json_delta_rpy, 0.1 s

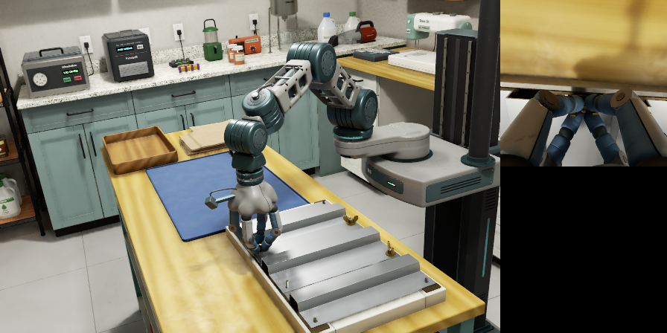R 631 216 57, 0 0 -100, -65 -76 0, 8, tips 0 -13 157, 15 0 157, 0 14 157, -16 0 156. Base. Camera 953 1156 650, -30 -88 -37, -93 36 -9

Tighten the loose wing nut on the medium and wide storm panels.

{"arm": {"rotation": {"roll": 0.0, "pitch": 0.0, "yaw": -0.3}, "grip": 0.00}}
